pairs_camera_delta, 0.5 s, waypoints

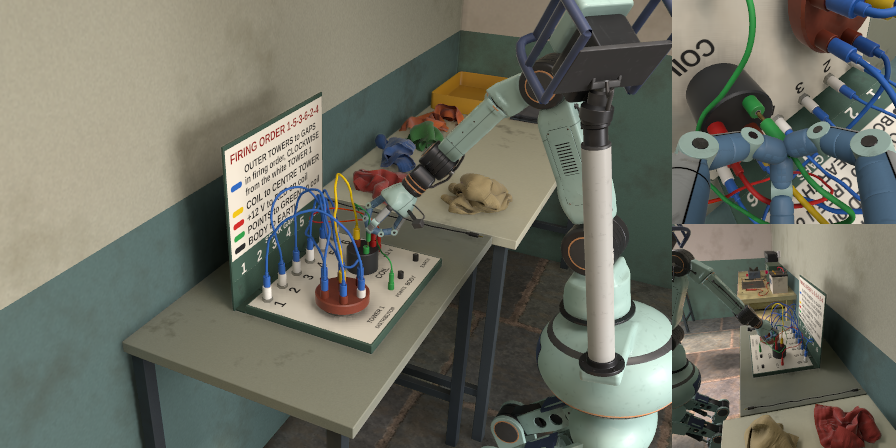R 82 17 1896, -67 68 29, -74 -56 -38, 1, tips 0 -6 131, 10 3 133, -9 3 133. Base. Camera 1048, 0 -89 -47

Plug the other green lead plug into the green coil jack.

position x=-5 y=+5 z=+5 grip=-1 thumb thumb_x=+0 thumb_y=+5 thumb_z=-4 index index_x=-13 index_y=-5 index_z=-10 middle middle_x=+14 middle_y=-6 middle_z=-10
